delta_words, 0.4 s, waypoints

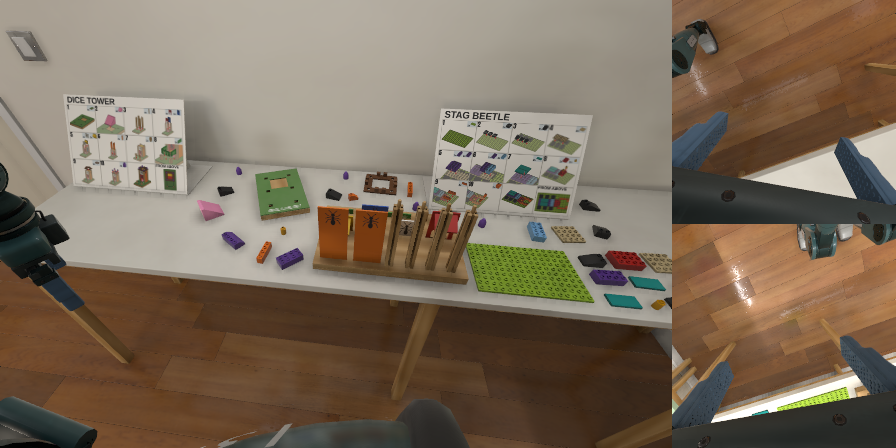R 394 283 79, 0 100 0, -96 0 27, 110. L -461 401 310, 0 100 -1, -72 0 69, 110. Base. Camera 584, 0 66 75, 100 0 0

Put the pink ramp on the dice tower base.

R right 0 L right 6 down 7 away 1 cw 3
